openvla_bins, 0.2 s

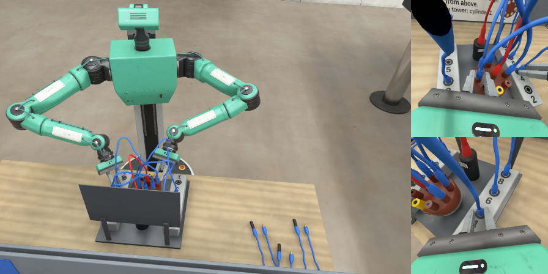R -387 214 1443, 38 92 4, -81 36 -47, 22. L -205 177 1424, -34 92 -21, -92 -28 26, 22. Base. Camera 1219, 4 -75 -66

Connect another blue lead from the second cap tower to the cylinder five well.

125 122 127 128 128 128 51 131 123 130 128 128 128 70 128 128 128
